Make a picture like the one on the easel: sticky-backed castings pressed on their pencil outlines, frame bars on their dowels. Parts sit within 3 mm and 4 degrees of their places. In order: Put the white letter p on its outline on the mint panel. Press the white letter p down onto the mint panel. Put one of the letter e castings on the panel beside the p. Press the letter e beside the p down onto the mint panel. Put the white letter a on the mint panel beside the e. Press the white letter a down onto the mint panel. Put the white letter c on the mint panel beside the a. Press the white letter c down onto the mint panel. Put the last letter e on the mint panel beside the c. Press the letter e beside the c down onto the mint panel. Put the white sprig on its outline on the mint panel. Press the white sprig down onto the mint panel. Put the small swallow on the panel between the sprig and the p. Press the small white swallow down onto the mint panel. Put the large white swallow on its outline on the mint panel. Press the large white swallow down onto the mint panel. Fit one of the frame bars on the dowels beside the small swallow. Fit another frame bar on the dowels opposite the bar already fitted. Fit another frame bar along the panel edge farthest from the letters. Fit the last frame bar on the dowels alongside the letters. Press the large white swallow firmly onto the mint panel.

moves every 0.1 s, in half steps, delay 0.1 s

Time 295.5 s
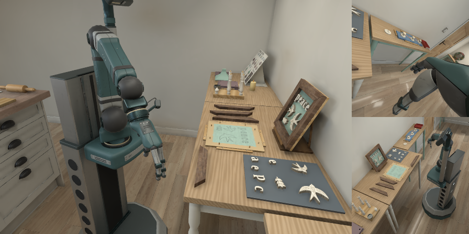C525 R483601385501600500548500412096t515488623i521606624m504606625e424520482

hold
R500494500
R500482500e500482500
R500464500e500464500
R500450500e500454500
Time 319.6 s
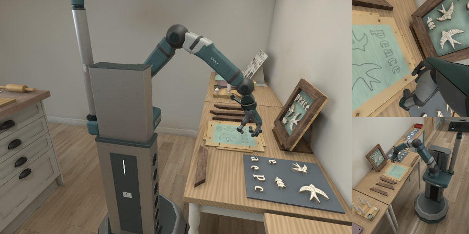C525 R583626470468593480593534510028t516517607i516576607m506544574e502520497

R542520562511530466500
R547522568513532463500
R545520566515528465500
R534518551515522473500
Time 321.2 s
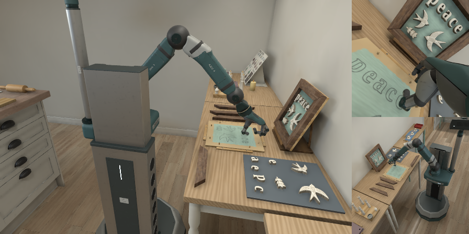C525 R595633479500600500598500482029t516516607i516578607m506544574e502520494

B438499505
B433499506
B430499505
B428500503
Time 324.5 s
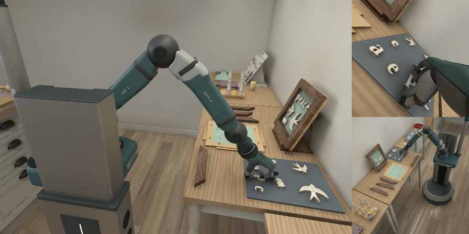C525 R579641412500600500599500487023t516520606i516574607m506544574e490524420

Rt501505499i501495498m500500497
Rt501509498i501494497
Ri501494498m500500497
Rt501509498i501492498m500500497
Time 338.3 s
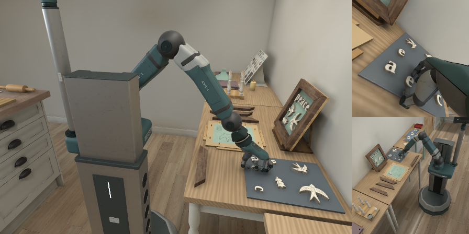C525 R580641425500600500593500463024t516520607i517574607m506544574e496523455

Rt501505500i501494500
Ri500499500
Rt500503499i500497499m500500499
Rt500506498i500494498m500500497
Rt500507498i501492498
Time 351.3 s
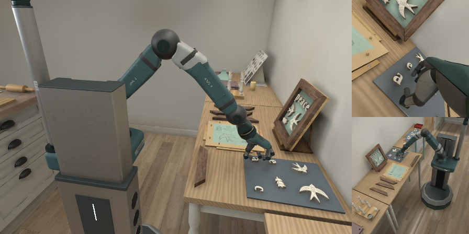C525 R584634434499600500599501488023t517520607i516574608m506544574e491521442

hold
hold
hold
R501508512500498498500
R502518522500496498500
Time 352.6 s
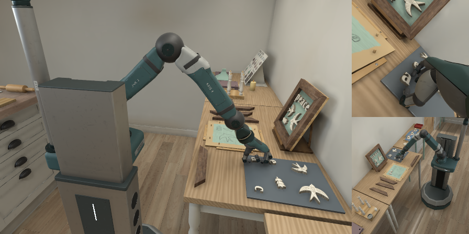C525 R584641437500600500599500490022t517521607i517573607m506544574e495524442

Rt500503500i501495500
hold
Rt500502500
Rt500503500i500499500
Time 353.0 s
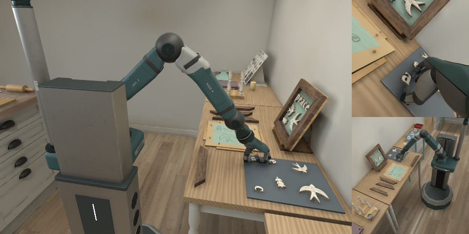C525 R584641437500600500599500490013t517526607i518565608m506544574e494524442

Rt500499500i500499500
Rt500501499i500497499m500500499
Rt500504497i501494497m500500497
Rt500505497i501494497
Rt500503499i500497499m500500497
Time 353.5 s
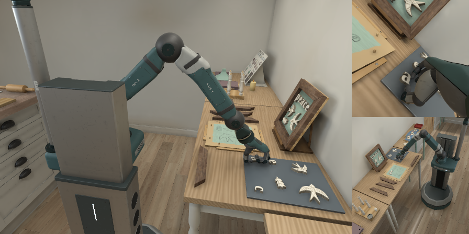C525 R584641437500600500599500490008t517529605i518561606m506544572e495524442

Rt500500502i499505502m500500502
hold
hold
Rt500493501i499508501m500500502
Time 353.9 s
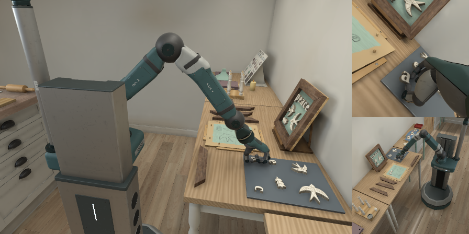C525 R584641437500600500599500490009t517530606i518564607m506544573e495524442

Ri499507500m500500501
hold
Ri499503500
Rt500499499i500501500
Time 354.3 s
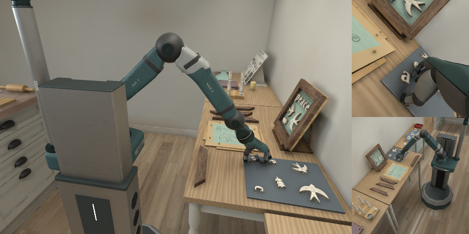C525 R584641437500600500599500490019t517523607i517571607m506544574e494524442

hold
R500490500t499497499i499504500
R500474500t499497500
R500462500
R500460500i500501500
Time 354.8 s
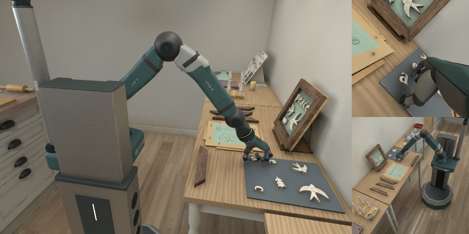C525 R584636437500600500599500490023t516521606i516575608m506544574e492522443

R500472500i500499500
R500486500
hold
hold
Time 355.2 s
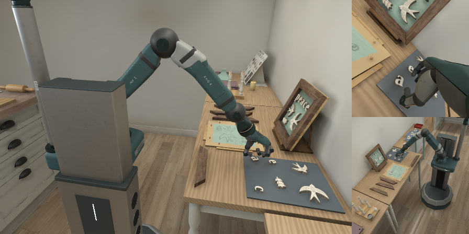C525 R584633437500600500599500490023t516520606i516574608m506544574e490520443

R504500522500496500500
R511500547500490500500
R519500577500484500500
R525500598500482500500
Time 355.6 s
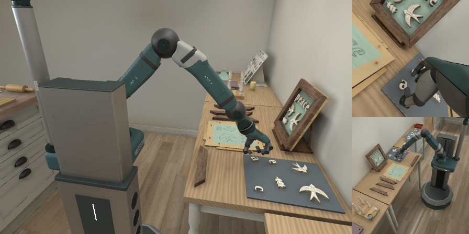C525 R586632443500600500600500494023t516520606i516574608m506544574e491521444

R527500608500480502500
R525500604500482502500
R518500583500486500500
R514498559500490498500
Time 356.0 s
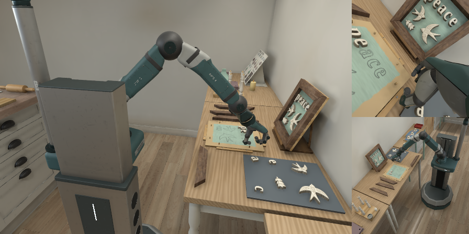C525 R591633463499600500600501507023t516520606i516574607m506544574e494524452

R506500530
R501500512
hold
hold
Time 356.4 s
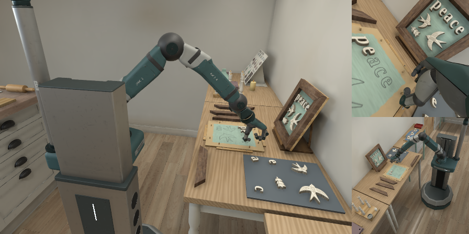C525 R592632468499600500599501511023t516520606i516574608m506544574e495525455

hold
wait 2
B495500500
B484500500
B468500500
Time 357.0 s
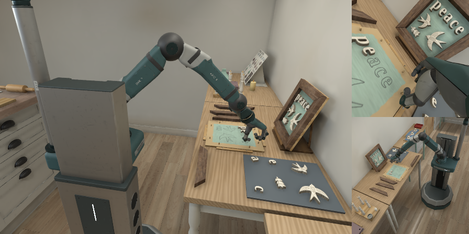C525 R592633468499600500599501511023t516520606i516574608m506544574e495525454

B454500500
B446500500
B446500500
B453500500
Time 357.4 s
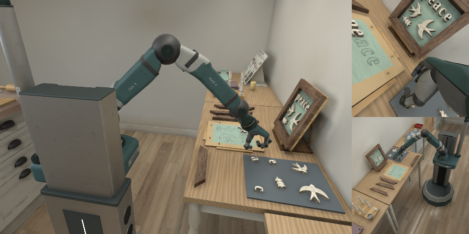C525 R588632449499600500599501511023t516520606i516574608m506544574e492525438

B467500500
B484500500
hold
hold
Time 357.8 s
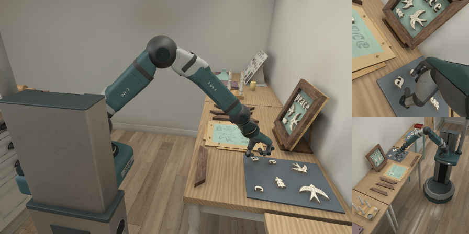C525 R586632437500600500599500511023t516520606i516574608m506544574e489525424

hold
hold
hold
hold
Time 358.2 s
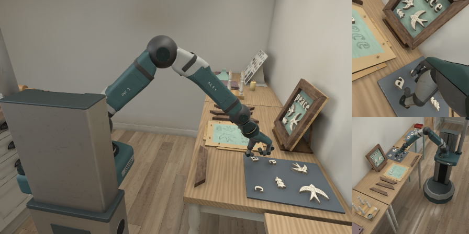C525 R586632438499600500599501511023t516520606i516574608m506544574e489525424

R500500498498498500500
hold
R500500498498498500500
hold
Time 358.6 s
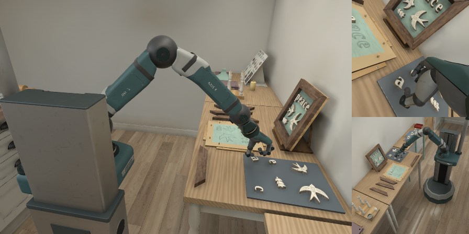C525 R586632438500600499599501512023t516520606i516574608m506544574e489525424

hold
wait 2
R497508512
R497518520502498500500
R497526520
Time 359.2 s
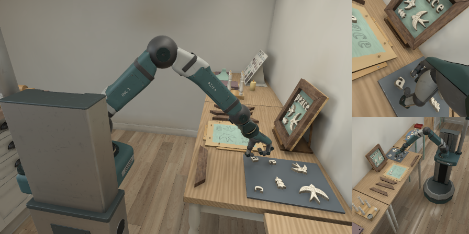C525 R585633439499600499599501512023t516520606i516574608m506544574e489525424

R499528512
R500530504
R500526502
R500516500500500498500
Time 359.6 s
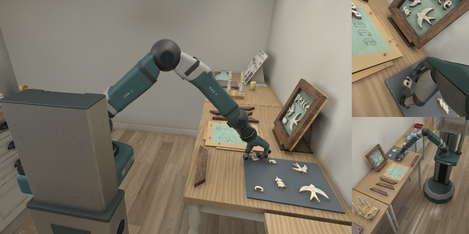C525 R585639441499600499599501513023t516520606i516574608m506544574e492528426

hold
hold
Rt501505500i501494500
Ri501495500
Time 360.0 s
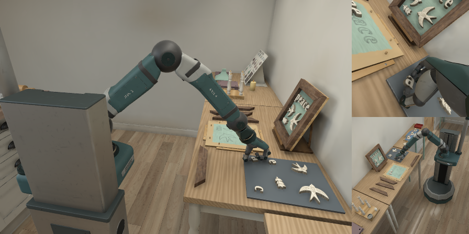C525 R585641441500600500599500513023t516520606i516574607m506544574e492528426

Ri501495500
Ri500495500
Rt500502500
hold
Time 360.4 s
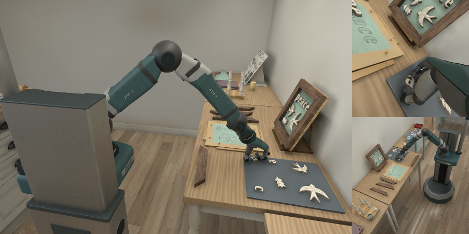C525 R585641441500600500599500513014t517526606i517566607m506544574e493528426

Rt500499500i500500501
Rt500501499i501497499m500500499
Rt500505498i501494497m500500497
Rt500508497i501492496
Ri501493497m500500497
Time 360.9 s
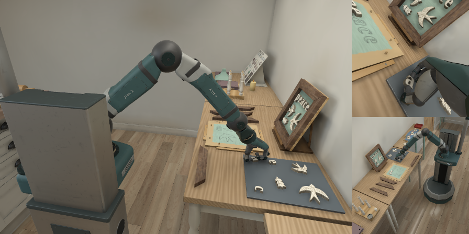C525 R585641441500600500599500513013t517526606i518565607m506544572e493529426

Rt501508497i502491497m500500497
Rm500500497
Rm500500497
Ri501491496m500500497
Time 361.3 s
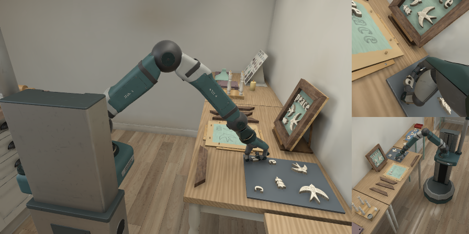C525 R585640441500600500599500513012t518527606i518565608m506544569e492528426

R500500502
Rm500500497
R500498502
R500496500
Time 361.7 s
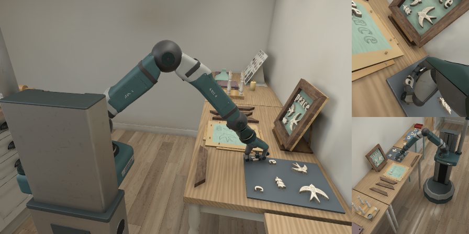C525 R585640441500600500599500513012t517527607i518565608m506544566e492528426

R500492500t500507497m500501498
R500478496i501492496
R497464490500502500500
R488468469500506500500
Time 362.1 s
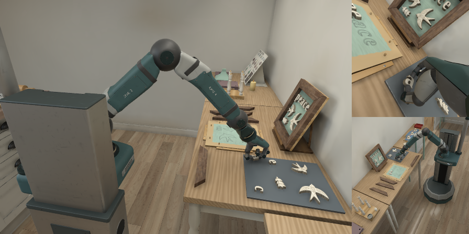C525 R585637441500600500599500513013t518527607i517565608m506545563e491527426

R478482442500510500500t500506497i501492497
R470494414500516500500
R461498391500520502500
R456500377500522502500
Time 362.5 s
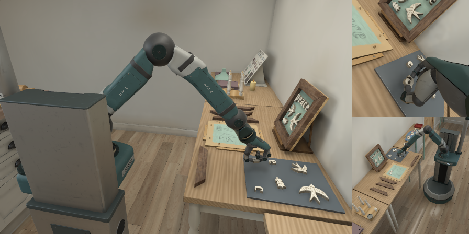C525 R580634428500600500600500504013t518527607i517565608m506545563e487523421

R455500373500524500500
R454500375500524500500
R458500383498522502500
R466500407498518502500
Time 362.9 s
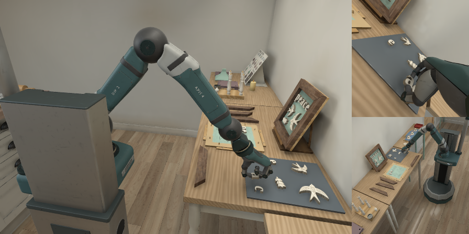C525 R570634401500600500599500486013t518527607i517565608m506545563e481518410

R478500434500512500500
R488500465500508500500
R495500484
hold
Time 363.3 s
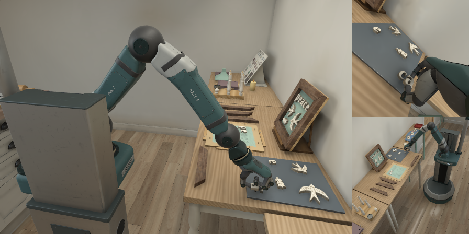C525 R567634392500600500598500479013t518527607i517565608m506545563e479517407

hold
hold
B505500500
B513500500
B524500499
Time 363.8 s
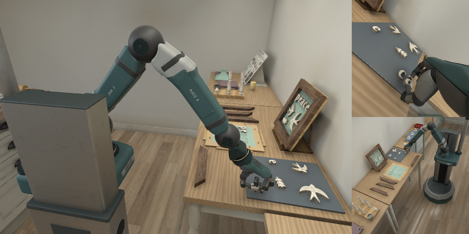C525 R567634393500600500598500479013t518527607i517565608m506545563e480517409

B534500499
B543500499
B551500499
B558500498
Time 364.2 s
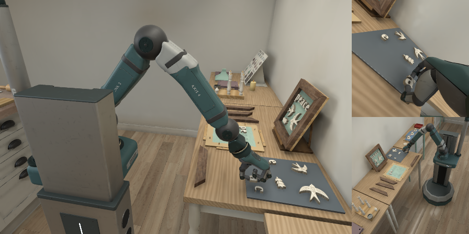C525 R570634404500600500598500479013t518527607i517565608m506545563e482517420

B564500498
B568500498
B572500498
B574500498
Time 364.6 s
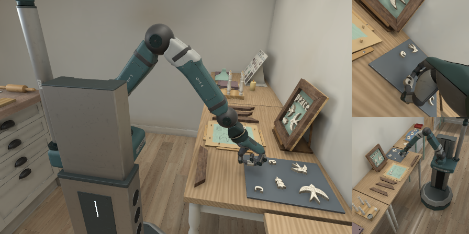C525 R575634429500600500598500479013t518527607i517565608m506545563e487517445

B574500498
B572500498
B570500498
B566500498
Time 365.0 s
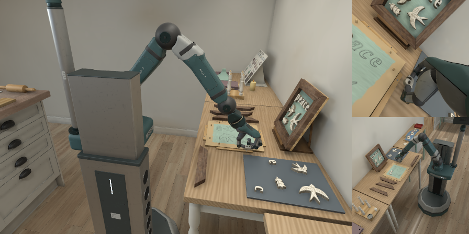C525 R581634457500600500598500478013t518527607i517565608m506545563e493517474

B561500498
B554500498
B546500498
B537500499
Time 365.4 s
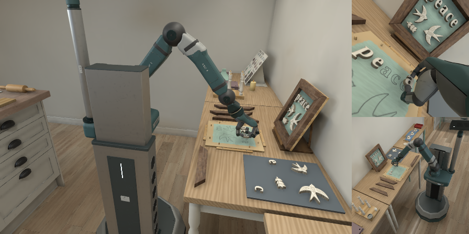C525 R586634482500600499598500478013t518527607i517565608m506545563e499517498

B528500499
B519500500
hold
hold
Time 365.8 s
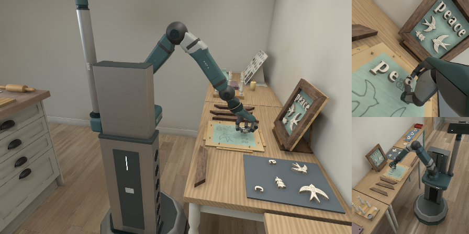C525 R589634493500600499597500478013t518527607i517565608m506545563e501517510

hold
hold
hold
hold
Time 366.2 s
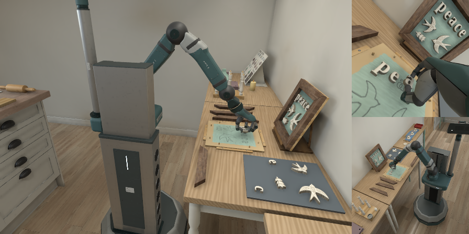C525 R589634494500600500597500478013t518527607i517565608m506545563e501517511

hold
R498512502
R498522506498498500500
R498520504
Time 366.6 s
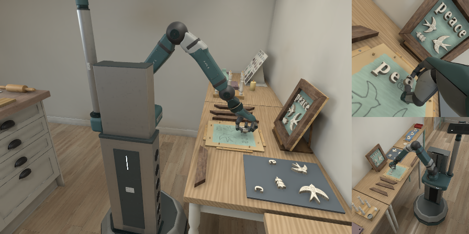C525 R589635494500600500597500478013t518527607i517565608m506545563e502518511

R498510502
R498502500500500498500
hold
hold
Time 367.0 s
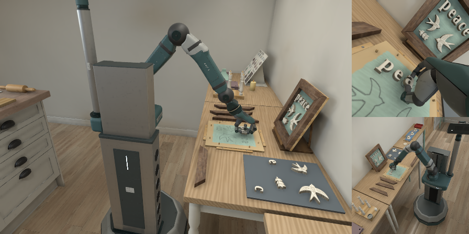C525 R589637494500600499598500479013t518527607i517565608m506545563e503519510

R500504502
R498510502
R498512502
R498510500t499504498i501494497
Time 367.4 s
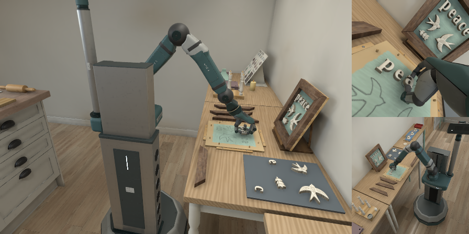C525 R589638495500600499598499479013t518527607i517565608m506545563e503519510

R500508500t500501499i501498499
R500506500t500499500i500501500
Rt500496500i500503500
Rt500494501i499505500
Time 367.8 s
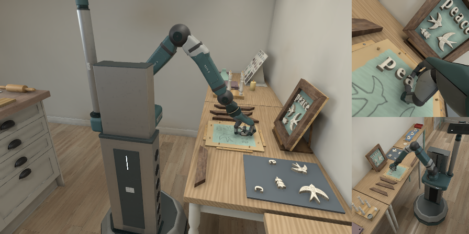C525 R588640495500600499598499479014t518526607i518566608m506545563e505520510

Rt499494501i499506499m500499505
Rt499498500i499504500m500498507
Rt499500499m500498508
Rm500500506
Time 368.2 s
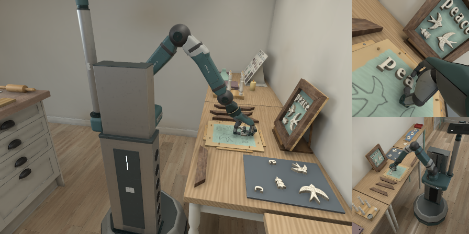C525 R588640495500600499598499479021t517521607i517572607m506543567e505520510

Rm500501504
R500494500
R500488500
R498482500m500500501
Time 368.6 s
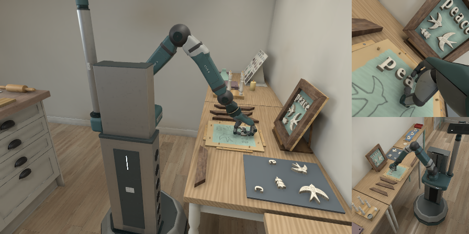C525 R588640495500600499598499479021t516522606i517572608m506544573e504520510

R494482500
R482486497
R470494496
R472504497500502502500
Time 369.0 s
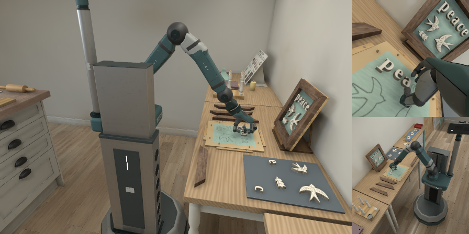C525 R587637494500600499598499479021t516522606i517572608m506543574e501517511

R484510497
R494516500
R498516500
R498514500
